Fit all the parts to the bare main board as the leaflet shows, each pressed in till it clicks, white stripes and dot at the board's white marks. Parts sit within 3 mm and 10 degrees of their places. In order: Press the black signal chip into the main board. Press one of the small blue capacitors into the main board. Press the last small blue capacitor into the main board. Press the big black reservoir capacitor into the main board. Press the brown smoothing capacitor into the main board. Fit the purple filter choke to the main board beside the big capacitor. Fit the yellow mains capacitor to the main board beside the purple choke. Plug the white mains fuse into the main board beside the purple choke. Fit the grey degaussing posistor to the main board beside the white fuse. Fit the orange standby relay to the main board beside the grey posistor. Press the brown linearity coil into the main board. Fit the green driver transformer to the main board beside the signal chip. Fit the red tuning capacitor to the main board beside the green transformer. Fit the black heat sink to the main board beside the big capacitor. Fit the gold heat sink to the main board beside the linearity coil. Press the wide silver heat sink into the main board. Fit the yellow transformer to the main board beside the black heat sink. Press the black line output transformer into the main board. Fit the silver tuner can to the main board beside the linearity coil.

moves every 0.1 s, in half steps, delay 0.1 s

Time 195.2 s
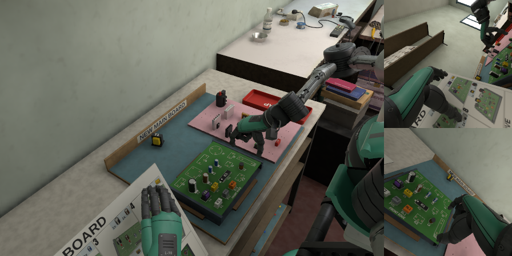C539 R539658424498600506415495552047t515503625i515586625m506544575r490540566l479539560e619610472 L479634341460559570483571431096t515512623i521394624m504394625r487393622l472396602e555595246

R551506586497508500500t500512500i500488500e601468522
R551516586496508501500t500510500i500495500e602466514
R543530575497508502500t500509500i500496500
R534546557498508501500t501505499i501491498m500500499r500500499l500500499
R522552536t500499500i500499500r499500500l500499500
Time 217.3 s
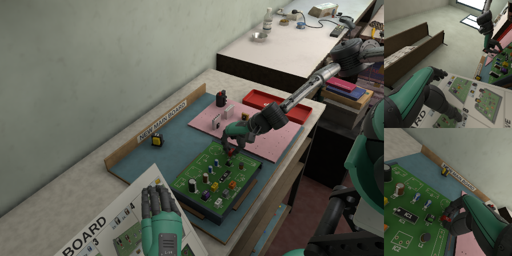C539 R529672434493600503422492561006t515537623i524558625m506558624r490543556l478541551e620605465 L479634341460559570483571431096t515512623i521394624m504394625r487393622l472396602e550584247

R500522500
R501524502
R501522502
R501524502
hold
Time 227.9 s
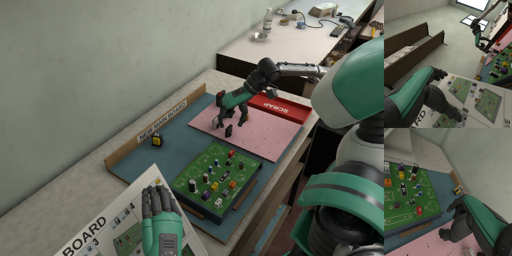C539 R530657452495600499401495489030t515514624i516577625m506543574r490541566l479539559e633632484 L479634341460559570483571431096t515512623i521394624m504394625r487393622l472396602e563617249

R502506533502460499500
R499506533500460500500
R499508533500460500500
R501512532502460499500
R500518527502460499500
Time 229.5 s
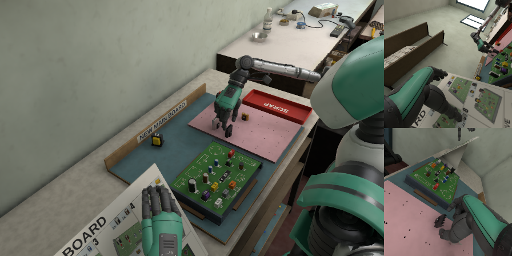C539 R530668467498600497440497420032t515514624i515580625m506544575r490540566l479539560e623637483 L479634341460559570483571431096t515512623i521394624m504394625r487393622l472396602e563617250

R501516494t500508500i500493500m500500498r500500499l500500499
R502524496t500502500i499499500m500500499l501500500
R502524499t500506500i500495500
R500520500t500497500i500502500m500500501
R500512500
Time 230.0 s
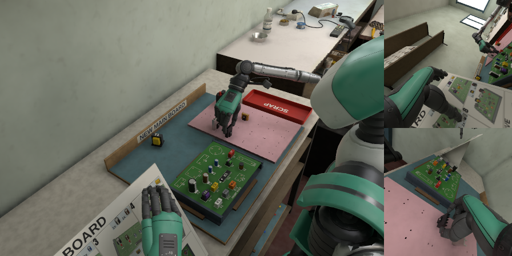C539 R530672466498600497441497420025t515519624i515575625m506544574r490540566l479539559e624639483 L479634341460559570483571431096t515512623i521394624m504394625r487393622l472396602e563617250

R500506500
hold
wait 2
Rt500505500i500496500
hold
Rt500505500
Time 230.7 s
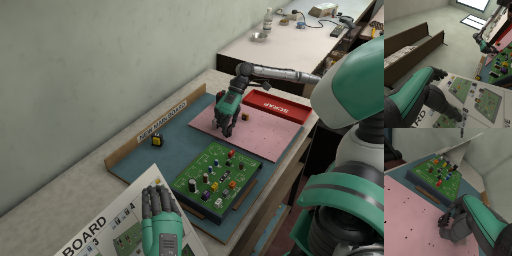C539 R530674466498600497440497420029t515517624i515577625m506544574r490540566l479539559e624639482 L479634341460559570483571431096t515512623i521394624m504394625r487393622l472396602e563617250

Rt500504500i500497500
Rt500503500i500497500
Rt500503500i500497500
Ri500497500
Rt500503500
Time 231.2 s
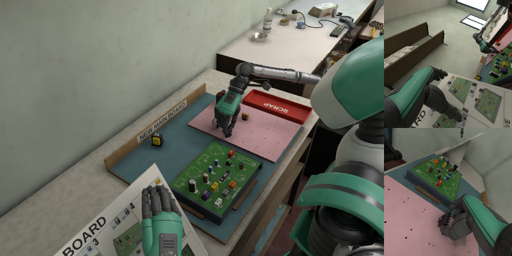C539 R530674466498600497440497420019t515523624i515571625m506544574r490540566l479539559e624639482 L479634341460559570483571431096t515512623i521394624m504394625r487393622l472396602e563617250

Rt501513497i501488497m500500497r500500498l500500498
Rt502523493i503478493r500500497
Rt502526491i503475491m500500497l500500497
Ri503475492m500500497r500500497l501500497
Rt502524492m500500497r500500497
Rt502523493i504477493m500500497l501500498
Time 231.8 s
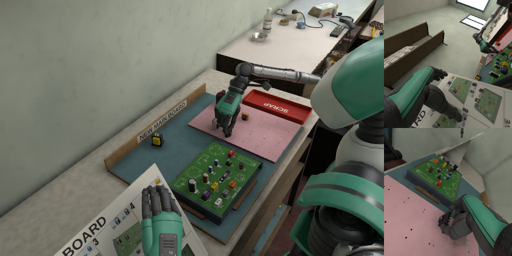C539 R530674466498600497440497420015t515526624i515569624m506544571r490540563l479539556e624639482 L479634341460559570483571431096t515512623i521394624m504394625r487393622l472396602e563617250

Rt502520494i504479494m500500497r500500497l500500498
Rt501517495i503483495m500500497l500500498
Rt501514497i502486497m500500497r500501497l500500498
R500494500t502521494i503479494m500500497l500501498
R500486500t502525492i503475492
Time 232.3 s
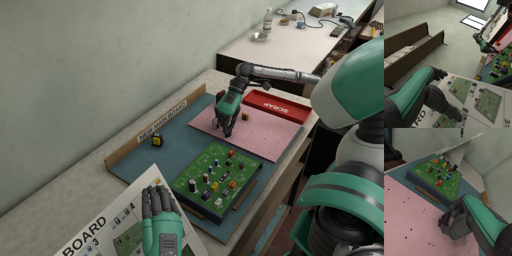C539 R530674466498600497440497420016t515526624i516569625m506544566r491540559l479539553e624639482 L479634341460559570483571431096t515512623i521394624m504394625r487393622l472396602e563617250

R498476497t503528491i504473491m500501498r499501499
R495464494l500501499
R487458482r499501499
R477458465
R464466447502498499500
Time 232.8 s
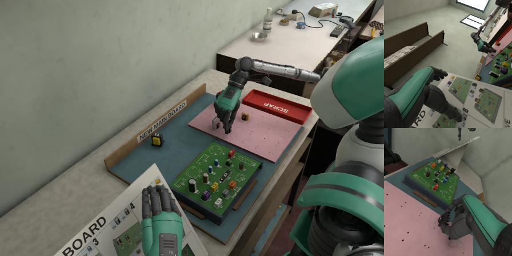C539 R529668465498600498440497420015t514526624i519569625m506545563r490541557l479541552e622638483 L479634341460559570483571431096t515512623i521394624m504394625r487393622l472396602e563617250

R450476432t505527491i499473490r500502499l500501500
R442484421e437494489
R437490415t507527491
R437496412
R435498411
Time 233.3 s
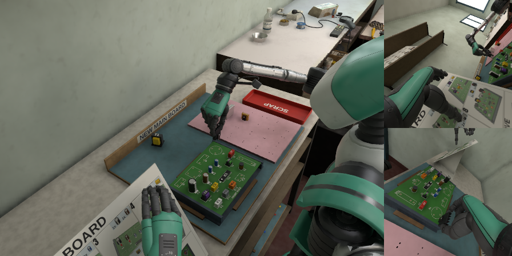C539 R516661447499600498441498419016t516526624i514569625m506545563r490543556l478542551e607636480 L479634341460559570483571431096t515512623i521394624m504394625r487393622l472396602e563617250

R435500411t501528490
R435500411e428494463
R439502414e433490460
R441502417
R446502423t500528490
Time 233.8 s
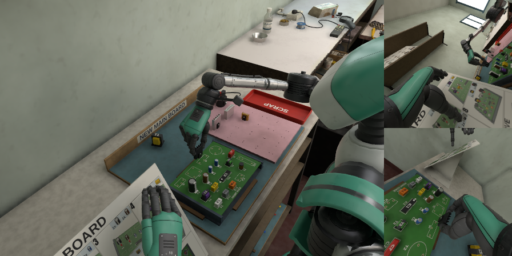C539 R499662425499600498441498419016t518526624i514569625m506545563r490543556l478542551e588635471 L479634341460559570483571431096t515512623i521394624m504394625r487393622l472396602e563617250

R451506434
R460508445
R468510457
R479512471
R489514486
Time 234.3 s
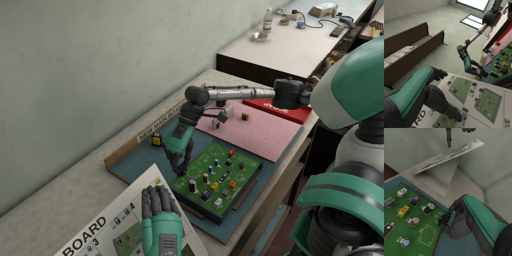C539 R487663408499600498441498419016t516526624i514569625m506545563r490543556l478542551e575635460 L479634341460559570483571431096t515512623i521394624m504394625r487393622l472396602e563617250

R496514495t500527490
hold
hold
hold
hold
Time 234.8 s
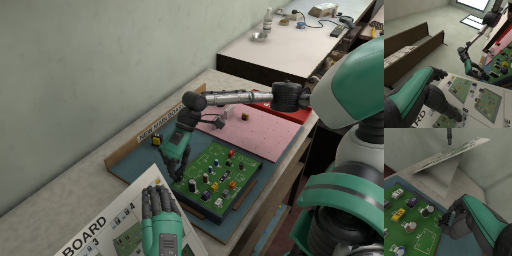C539 R486666406498600498441498419016t514526624i514569625m506545563r490543556l478542551e574636458 L479634341460559570483571431096t515512623i521394624m504394625r487393622l472396602e563617250

hold
R500502497499496498500
R500506497498494497500
R500506497498496497500
R500504500
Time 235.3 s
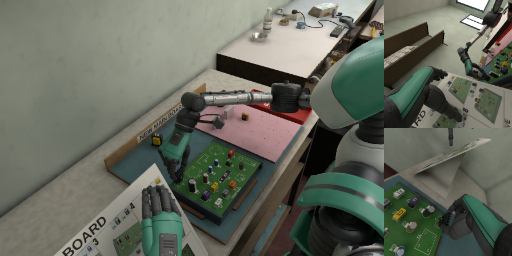C539 R486667406500600497443498418016t514526624i514569625m506545563r490543556l478542551e573636457 L479634341460559570483571431096t515512623i521394624m504394625r487393622l472396602e563617250

R500504500
hold
R502502499
hold
hold
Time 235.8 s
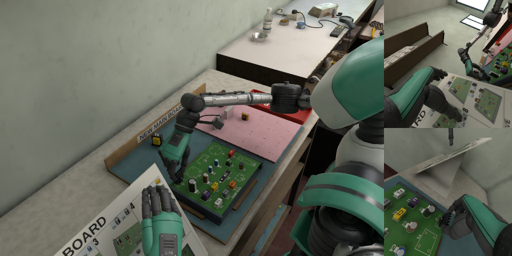C539 R486667406500600497443497418016t514526624i514569625m506545563r490543556l478542551e573636457 L479634341460559570483571431096t515512623i521394624m504394625r487393622l472396602e563617250

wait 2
R500498500
R500496500
R500496500499506498500
R502498499497510500500
hold
R501502502
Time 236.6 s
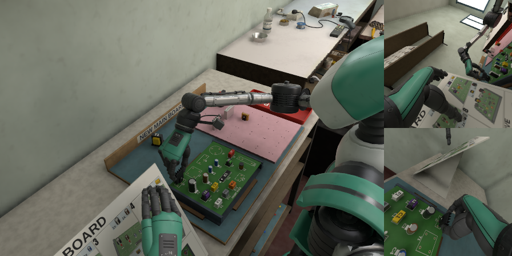C539 R486667405500600496440497420016t514526624i514569625m506545563r490543556l478542551e574636457 L479634341460559570483571431096t515512623i521394624m504394625r487393622l472396602e563617250

R500504500
R500504500
hold
hold
hold
R500500500
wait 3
R500506500t505537485i507464484
